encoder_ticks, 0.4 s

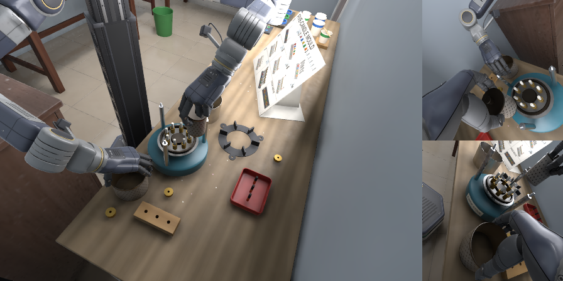R joints 55 68 -91 80 103 -72 -73, 468 -184 70, 0 0 -100, -4 100 0, 93, tips 15 -9 124, 21 99 126, 4 99 125, -12 95 122, -27 93 108. L joints 34 86 -82 89 103 -65 -31, 481 28 214, 0 0 -100, -15 99 0, 47, tips 15 -16 124, 24 -78 125, 6 -78 125, -10 -42 56, -22 -42 51. Torso joints 587. Base. Camera 847 -221 649, -48 41 -77, 55 83 10
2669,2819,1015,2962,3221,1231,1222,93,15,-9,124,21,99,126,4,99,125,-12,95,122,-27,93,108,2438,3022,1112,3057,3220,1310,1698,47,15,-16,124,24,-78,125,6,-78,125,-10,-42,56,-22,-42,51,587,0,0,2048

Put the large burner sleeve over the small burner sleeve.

2668,2817,1015,2958,3222,1231,1219,79,15,24,127,20,82,129,5,85,125,-12,91,122,-27,95,108,2439,3022,1069,3191,3131,1384,1881,33,16,-29,122,24,-71,124,6,-71,123,-10,-42,57,-22,-42,51,588,0,0,2048
